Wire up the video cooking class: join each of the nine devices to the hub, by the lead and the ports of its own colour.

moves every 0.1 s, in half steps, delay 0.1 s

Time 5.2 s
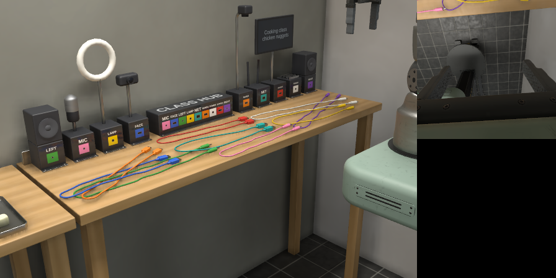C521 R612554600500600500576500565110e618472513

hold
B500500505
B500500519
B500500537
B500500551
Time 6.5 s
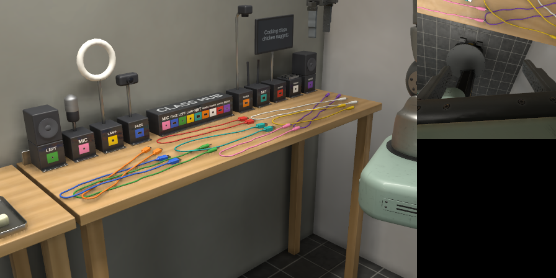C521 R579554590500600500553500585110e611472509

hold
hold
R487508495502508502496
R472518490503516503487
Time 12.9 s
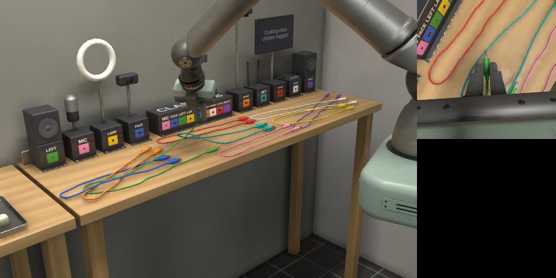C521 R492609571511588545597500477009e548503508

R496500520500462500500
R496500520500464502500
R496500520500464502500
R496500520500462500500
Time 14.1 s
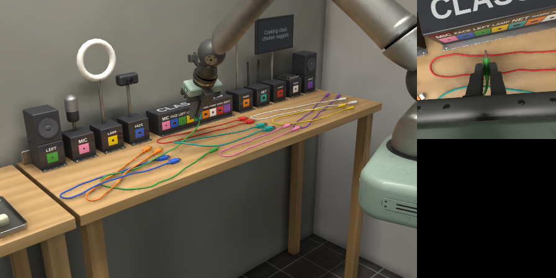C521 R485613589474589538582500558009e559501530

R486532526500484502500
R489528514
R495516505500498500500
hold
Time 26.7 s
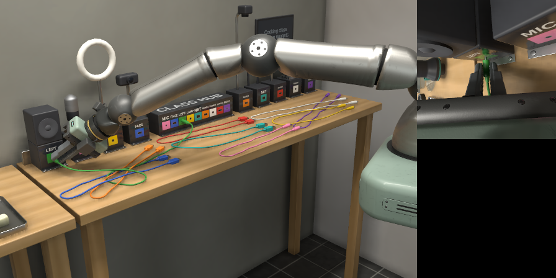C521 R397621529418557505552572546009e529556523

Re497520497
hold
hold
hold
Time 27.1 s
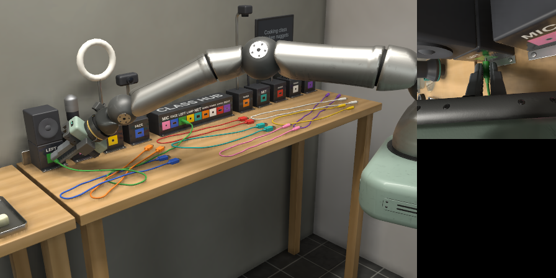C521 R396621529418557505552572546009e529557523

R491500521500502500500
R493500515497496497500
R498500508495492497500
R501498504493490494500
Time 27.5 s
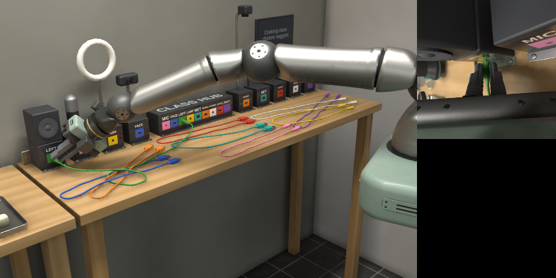C521 R396621529419559501552572546009e530560526

R498500508495494495500
R495500513
R492500519
R491502523502502502500
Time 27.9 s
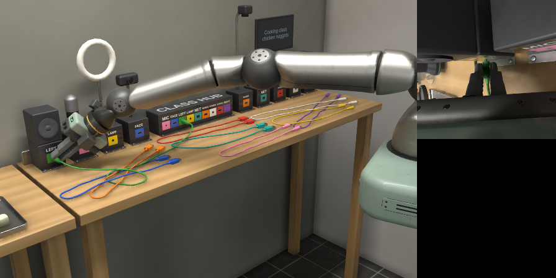C521 R396620530421561495552572546009e531565528

R491502523
hold
hold
hold
R498500508502504500500
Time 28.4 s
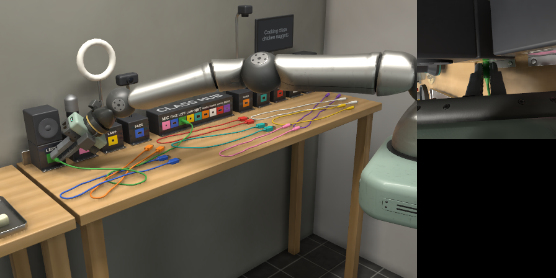C521 R396620530421560494552572546009e531567527

R500500500
R500500498500502500500
hold
hold
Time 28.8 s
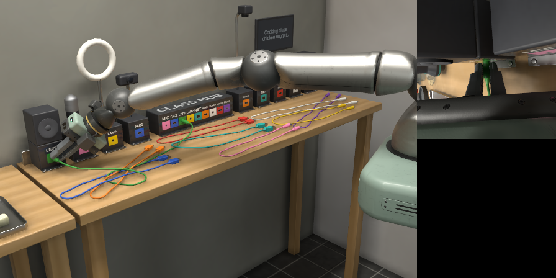C521 R396620530420560495552572545009e531566528

R502500500500500498510
R502500500500500498506
hold
hold
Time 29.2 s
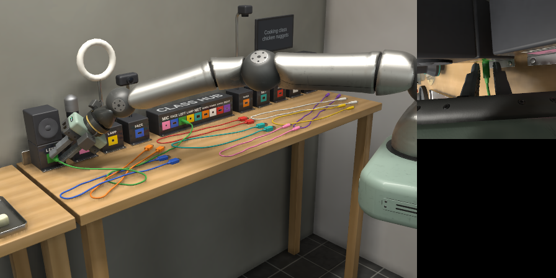C521 R396620530421561495552572545018e531566528

R502496498
R516484500
R533474501502502500505
R545470510505514495500
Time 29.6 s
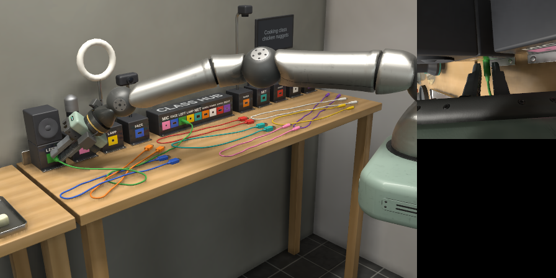C521 R397619530421561495552572545015e532562530

R548472515507524489504
R554474524507530487500
R564480533507534485500e509400441
R579486540507534485500
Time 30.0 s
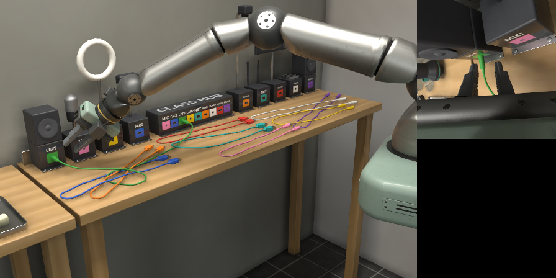C521 R410613535426566512565566538024e535532523

R594494546505534485500
R601498552505532485500
R604500550505532485500
R604502550504532484500e525450481
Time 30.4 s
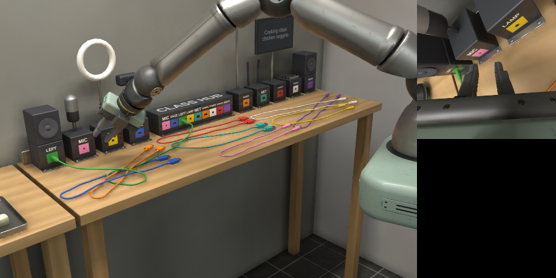C521 R427611544437571530577558525024e539519514

R602502548502532484500
R604502550502532484500
R604502546500530484500
R604504548500530484500
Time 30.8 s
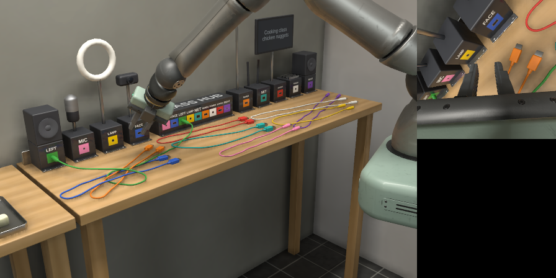C521 R450611556454577545587549506024e545509511

R602504550500530484500
R600502547498530483500e527478525
R602502548495532485500e528480529
R604502550495532485500e527482527
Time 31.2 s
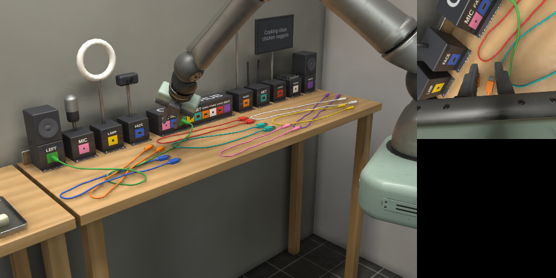C521 R472611567474581552591538486024e551502514

R602502548495530485500e525486526
R602500550495530487500e526488528
R601500552495530487500
R600502549493530486500
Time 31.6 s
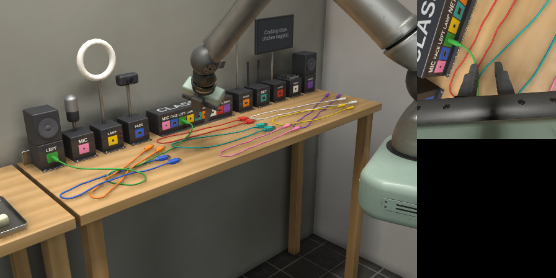C521 R495611579495585553589528463024e557499520

R600500549492530488500
R600500549492530488500
R598502549490530488500
R588510545489532487500
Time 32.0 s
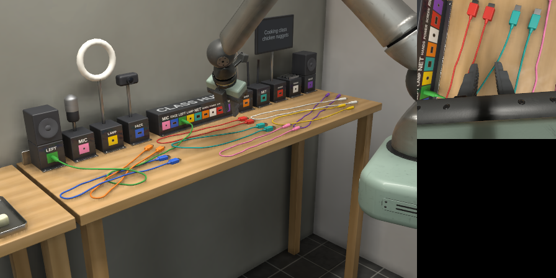C521 R517611590515587547580518442024e562497526

R578516538488532489500e512518546
R559524530490532490500e504526546
R544528522490530492500
R528524514491522494500
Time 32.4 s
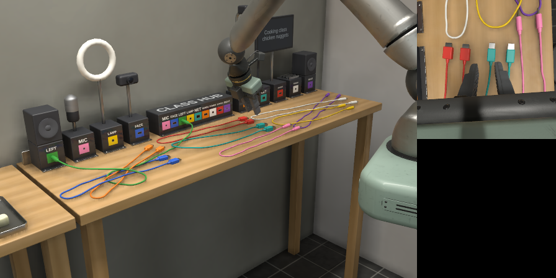C521 R534614599533588534564506424024e565500536

R517516508495512497500
R507508504498506498500
hold
hold
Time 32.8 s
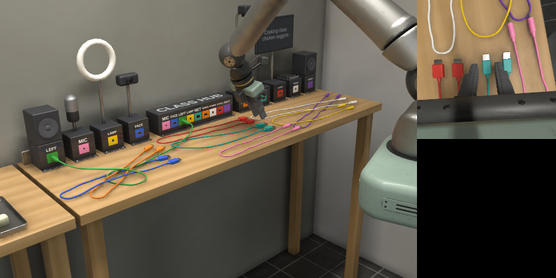C521 R538618601539588526555500417024e564505541

hold
R500520500
R500538500
R498540500
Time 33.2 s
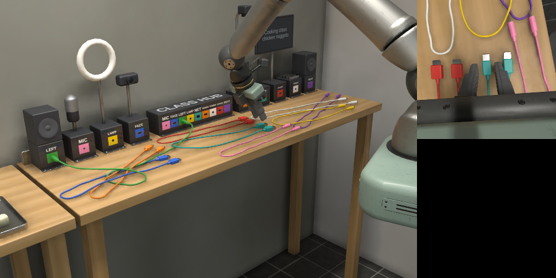C521 R538621601539588526555500417024e563506541

R498530500
R500518500
hold
hold
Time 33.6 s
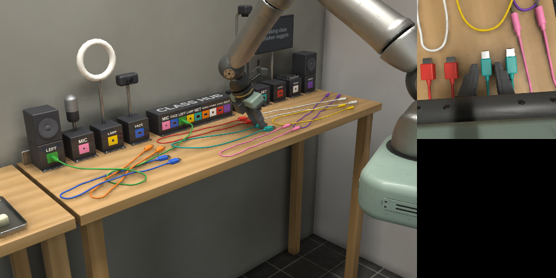C521 R538627601539588526555500417024e560510542

R500498500500502500475
hold
R500500500
hold
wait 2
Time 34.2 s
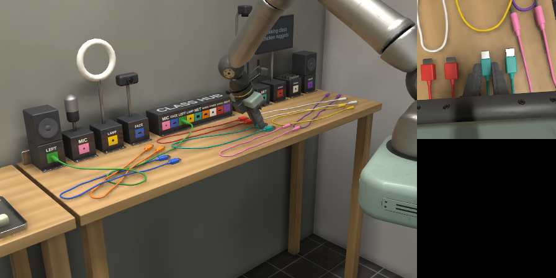C521 R538627601539588526555500416015e560510542

R500478500500494500500
R498454500500486500500
R489442495500478500500
R477444493500470500500
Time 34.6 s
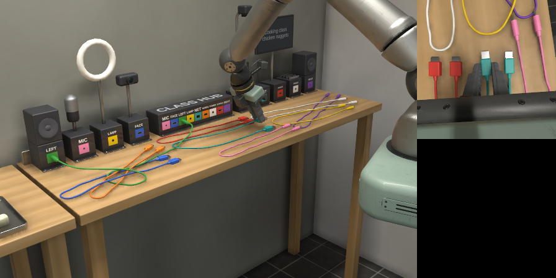C521 R538620601537588529560500420015e562506540

R471448493500464500500
R471454493500464500500e524468483
R471466493500464500500
R472478496500464500500
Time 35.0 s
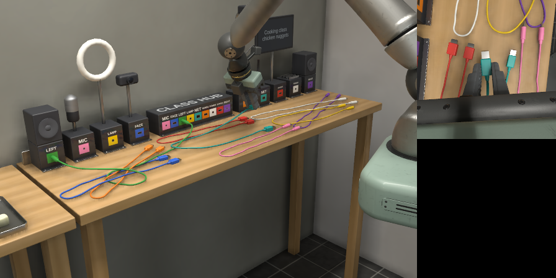C521 R531609599529588538579500439015e567498535

R472490498500464500500
R471498500500464500500
R471500500500464500500
R471500500500464500500
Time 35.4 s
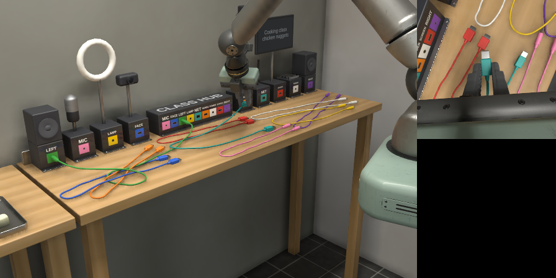C521 R525607599517588544593500463015e569495533

R471500500500462500500
R471500500500462500500
R471500500500464500500
R471500500500464500500
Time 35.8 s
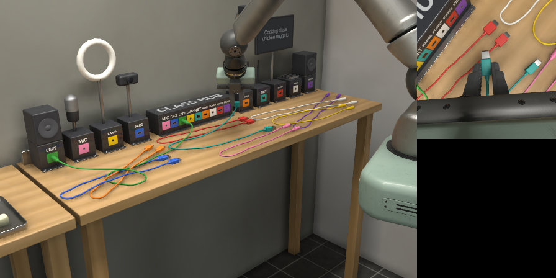C521 R519607598504588547600500491015e571494533

R474500498500464502500
R473500500500464502500
R471502502500464500500
R467504503500464500500e513508523
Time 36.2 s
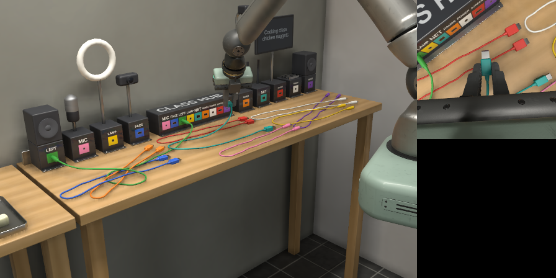C521 R513607598491588546598500519015e573493534

R464510506500464500500
R460518512500462500500
R454526514500462502500
R453528518500464502500
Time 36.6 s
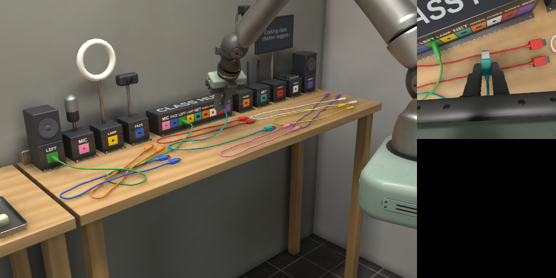C521 R504610600479588542589500545015e574497540

R459534517500470500500
R465536517500478500500
R476534515500486500500
R487528511500492500500
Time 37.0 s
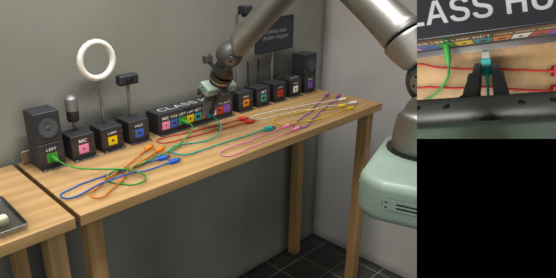C521 R496618604471588537578500563015e573505550

R495516505
hold
hold
hold
hold
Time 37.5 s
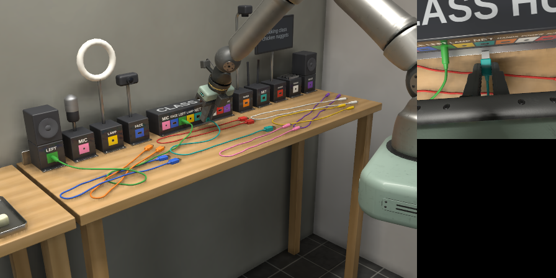C521 R494621605470588536577500564015e572509552

R496500507
R493498513
R491500512
R492500508
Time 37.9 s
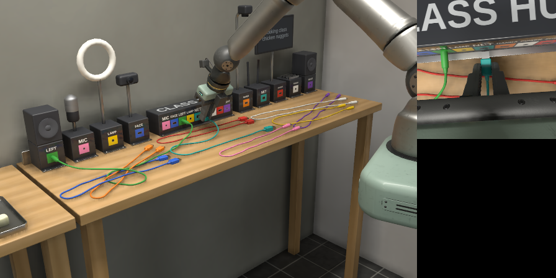C521 R493620606470588536577500564015e572509553

R492500510
R491500514
R488500518502500502500
R485502519
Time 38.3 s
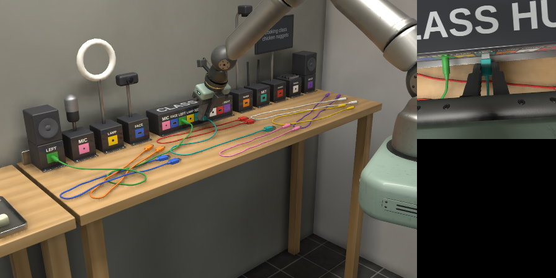C521 R492621608470588536576500564015e572512555

R485502523503500503500
R482502527505500503500
hold
hold
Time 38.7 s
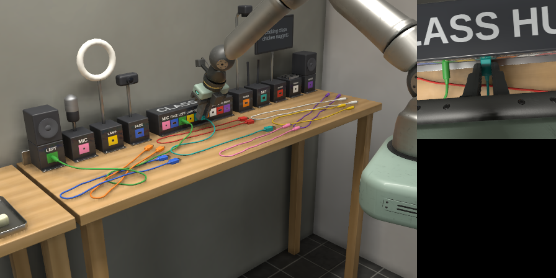C521 R491621609470588536576500565015e572514556

hold
R491500514
R494500509503500503500
R497500503502500502500
R500500500
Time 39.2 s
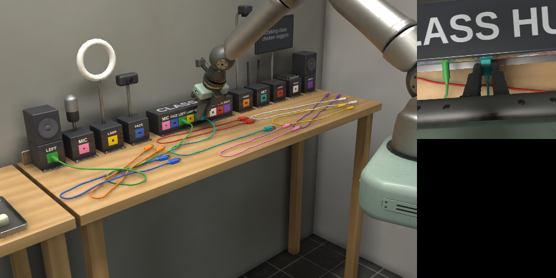C521 R491621609470588536576500565015e572513556

hold
hold
R502500500500500500510
R502500500500500500506
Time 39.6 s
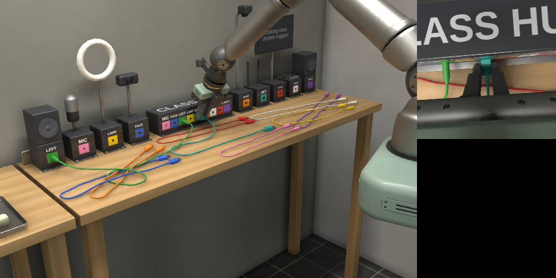C521 R491621609469588536576500565015e572512555

hold
hold
R500496498
R506480491e513484497
